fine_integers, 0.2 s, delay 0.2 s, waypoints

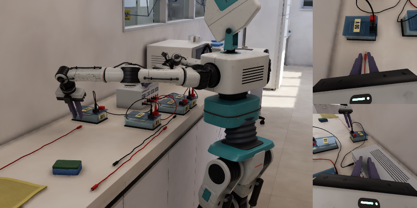R 610 91 1056, 14 85 -50, 99 -16 0, 20. L 505 597 991, 29 -40 -87, -81 -59 0, 20. Base. Camera -1060 1480 1538, 72 -64 -27, -66 -75 1
60964,9098,105592,-17344,-14699,-9985,2025,50488,59697,99062,25205,-12778,6711,2033,0,0,0

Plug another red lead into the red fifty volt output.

60955,9103,105575,-17342,-14698,-9983,2025,50543,59770,95692,25238,-12761,6723,2033,3,-6,1
